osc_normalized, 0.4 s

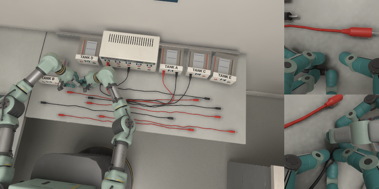R 629 72 18, -2 70 -72, 86 38 35, 9, tips 0 -12 146, 9 5 146, -12 8 147. L 610 111 20, -17 -30 -94, -52 83 -17, 24, tips 0 21 147, 17 -10 147, -17 -10 146. Base. Camera 283 -320 1242, 25 3 -97, 13 -99 0

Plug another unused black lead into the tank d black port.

[0.007, -0.030, 0.028, 0.001, -0.014, -0.041, 1.00, 0.000, 0.012, -0.006, -0.011, -0.007, -0.010, 0.011, -0.010, -0.010, -0.015, 0.002, 0.046, 0.000, 0.000, 0.000, 0.62, 0.000, 0.000, 0.000, 0.000, 0.000, 0.000, -0.008, -0.001, 0.001, 0.000, 0.000, 0.000]
